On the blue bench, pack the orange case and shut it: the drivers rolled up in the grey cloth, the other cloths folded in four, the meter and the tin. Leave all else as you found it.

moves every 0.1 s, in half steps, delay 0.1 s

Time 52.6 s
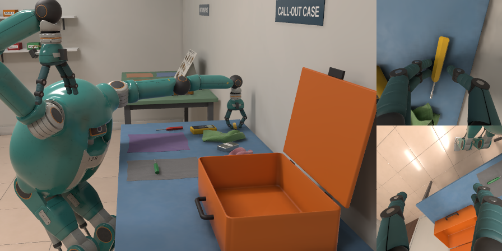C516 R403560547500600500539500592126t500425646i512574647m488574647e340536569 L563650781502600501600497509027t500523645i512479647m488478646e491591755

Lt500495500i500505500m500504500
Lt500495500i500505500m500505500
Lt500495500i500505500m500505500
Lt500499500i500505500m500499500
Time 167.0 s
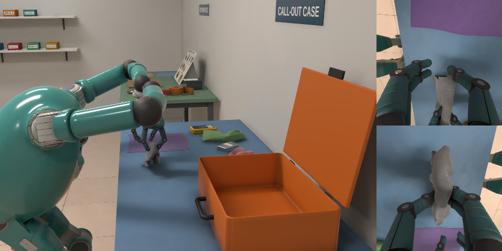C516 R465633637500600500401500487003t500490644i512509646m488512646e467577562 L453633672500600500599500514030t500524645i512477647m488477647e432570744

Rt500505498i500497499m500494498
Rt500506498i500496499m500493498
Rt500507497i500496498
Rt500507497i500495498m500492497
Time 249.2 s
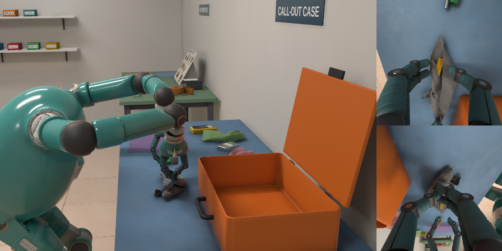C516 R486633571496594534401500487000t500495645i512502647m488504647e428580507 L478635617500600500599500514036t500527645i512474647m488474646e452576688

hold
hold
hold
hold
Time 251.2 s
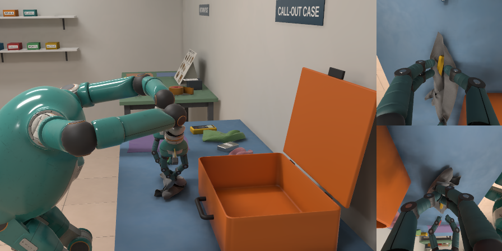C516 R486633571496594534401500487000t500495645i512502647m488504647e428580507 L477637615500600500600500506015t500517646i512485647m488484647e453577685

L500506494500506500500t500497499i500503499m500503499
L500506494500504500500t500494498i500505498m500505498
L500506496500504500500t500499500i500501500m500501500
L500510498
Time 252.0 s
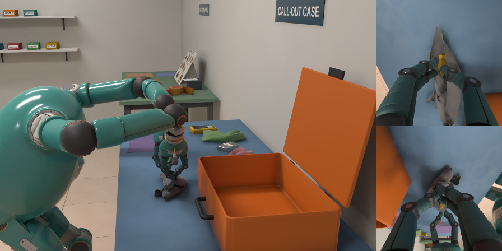C516 R486633571496594534401500487000t500495645i512502647m488504647e428580507 L477641613500600500600500501004t500511645i512490647m488490647e453580683

L498518500
L500510500
hold
hold
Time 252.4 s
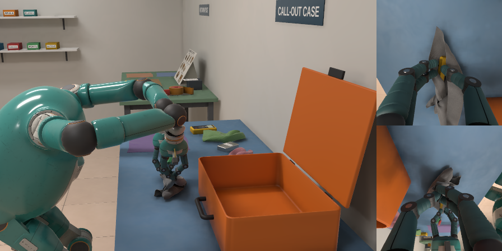C516 R486633571496594534401500487000t500495645i512502647m488504647e428580507 L477645613500600500600500501004t500511645i512490647m488490647e453581684

L502500500t500503500i500497500m500497500
L502502500t500512500i500488500m500489500
L502502500t500512500i500487500m500487500
L502502500m500490500
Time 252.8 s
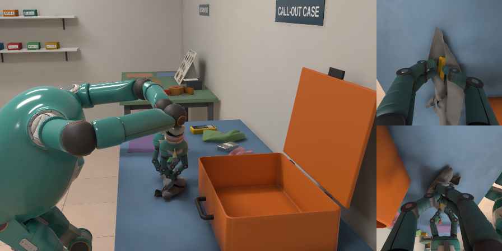C516 R486633571496594534401500487000t500495645i512502647m488504647e428580507 L477645613500600500600500501016t500518646i512484647m488485647e453581684

Lt500504500
L502500500
L504500500
hold
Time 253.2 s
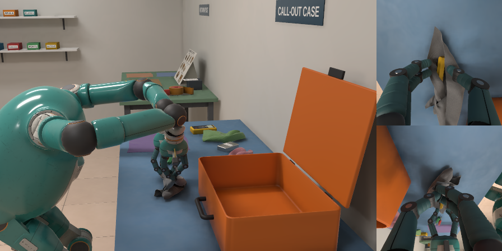C516 R486633571496594534401500487000t500495645i512502647m488504647e428580507 L478645613500600500600500501029t500524646i512477647m488477647e453582683

L502502500
L502502500
hold
hold
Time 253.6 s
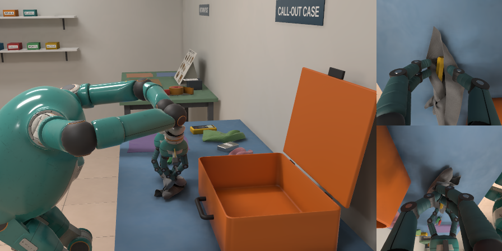C516 R486633571496594534401500487000t500495645i512502647m488504647e428580507 L478645613500600500600500501030t500524646i512477647m488477647e453582683

hold
L500502500
L500506500
L500508500
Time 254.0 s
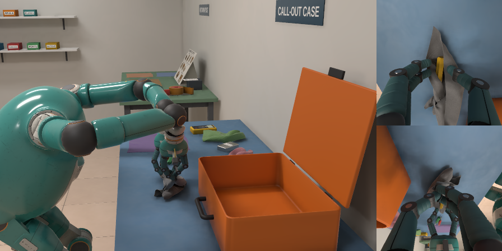C516 R486633571496594534401500487000t500495645i512502647m488504647e428580507 L478646613500600500600500501030t500524646i512477647m488477647e453582683

L500506500
L500506500
L500506500
L500506500
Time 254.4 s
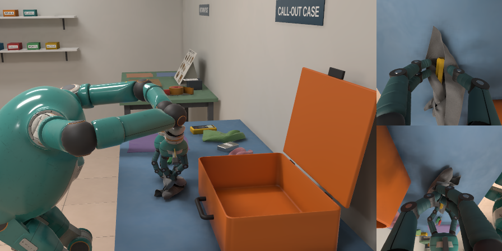C516 R486633571496594534401500487000t500495645i512502647m488504647e428580507 L478647613500600500600500501030t500524646i512477647m488477647e453583683

L500506500
L500508500
L500508500
L500506500
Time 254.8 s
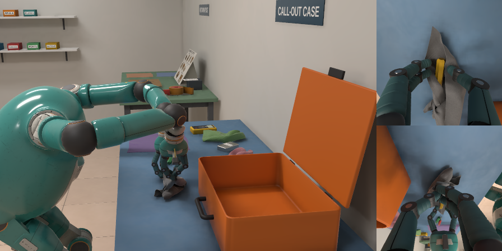C516 R486633571496594534401500487000t500495645i512502647m488504647e428580507 L478649613500600500600500501030t500524646i512477647m488477647e453584683

L500506500
L500506500
L500506500
L500506500
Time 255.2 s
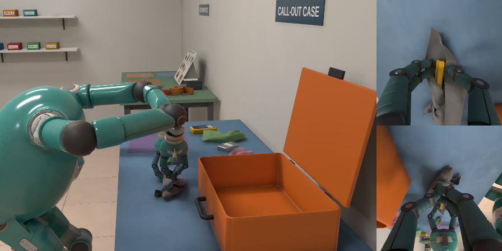C516 R486633571496594534401500487000t500495645i512502647m488504647e428580507 L479650613500600500600500501030t500524646i512477647m488477647e453584683

L500506500
L500506500
L500500500
hold
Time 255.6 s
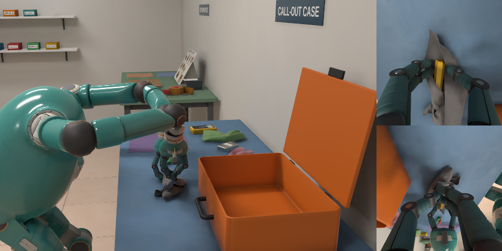C516 R486633571496594534401500487000t500495645i512502647m488504647e428580507 L478651613500600500600500501029t500524645i512477647m488477647e453585683

hold
hold
hold
hold
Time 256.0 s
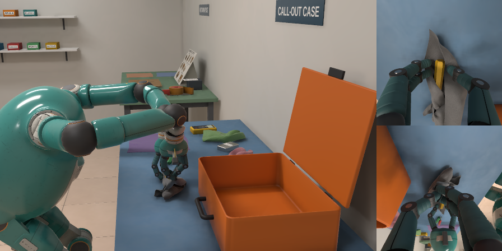C516 R486633571496594534401500487000t500495645i512502647m488504647e428580507 L478650613500600500600500501029t500524645i512477647m488477647e453585683

Lt500501500
hold
hold
hold
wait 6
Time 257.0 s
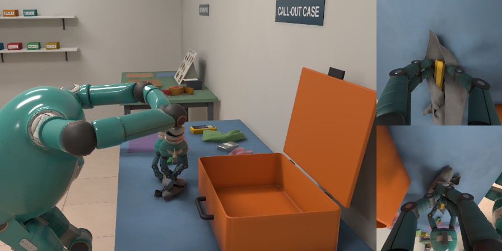C516 R486633571496594534401500487000t500495645i512502647m488504647e428580507 L478650613500600500600500501030t500525645i512477647m488477647e453585683

hold
hold
hold
hold
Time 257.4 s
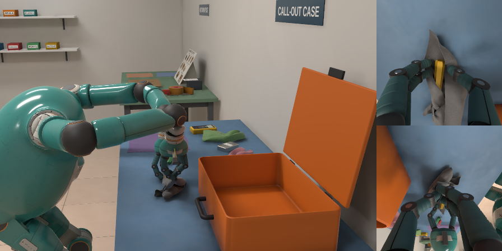C516 R486633571496594534401500487000t500495645i512502647m488504647e428580507 L478650613500600500600500501030t500525645i512477647m488477647e453585683

hold
hold
hold
hold
hold
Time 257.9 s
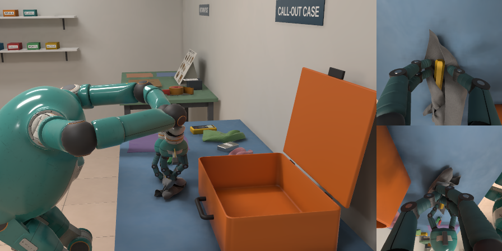C516 R486633571496594534401500487000t500495645i512502647m488504647e428580507 L478650613500600500600500501030t500525645i512477647m488477647e453585683

hold
hold
hold
hold
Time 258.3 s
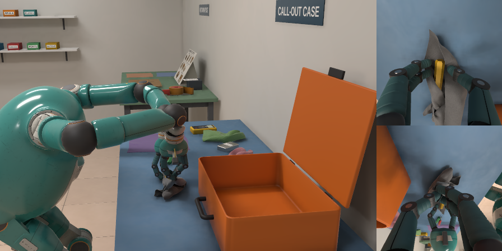C516 R486633571496594534401500487000t500495645i512502647m488504647e428580507 L478650613500600500600500501030t500525645i512477647m488477647e453585683

hold
hold
hold
hold
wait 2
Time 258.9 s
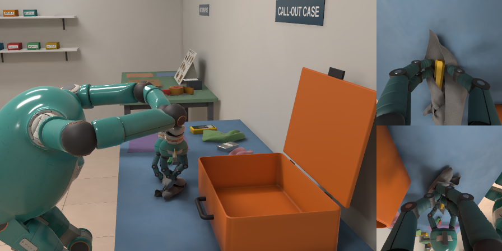C516 R486633571496594534401500487000t500495645i512502647m488504647e428580507 L478650613500600500600500501030t500525645i512477647m488477647e453585683

hold
hold
hold
hold
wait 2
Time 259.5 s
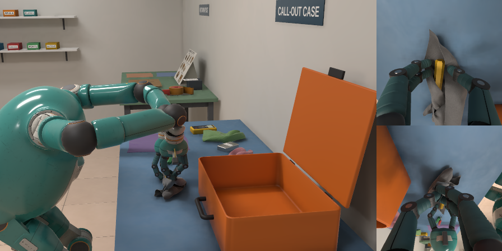C516 R486633571496594534401500487000t500495645i512502647m488504647e428580507 L478650613500600500600500501030t500525645i512477647m488477647e453585683

hold
hold
hold
hold
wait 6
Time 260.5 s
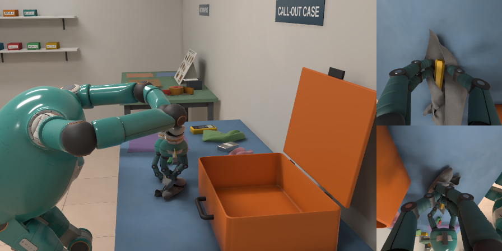C516 R486633571496594534401500487000t500495645i512502647m488504647e428580507 L478650613500600500600500501030t500525645i512477647m488477647e453585683

L502500500
hold
L500500500
hold
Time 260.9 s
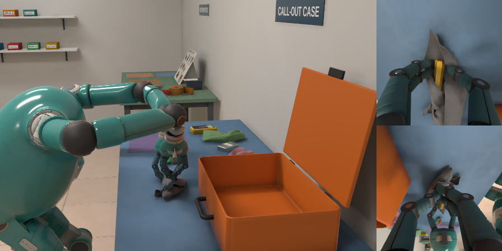C516 R486633571496594534401500487000t500495645i512502647m488504647e428580507 L479650613500600500600500501030t500525645i512477647m488477647e453585683

Lt500498500i500503500m500503500
Lt500495500i500505500m500505500
Li500505500m500505500
Lt500495500i500505500m500505500
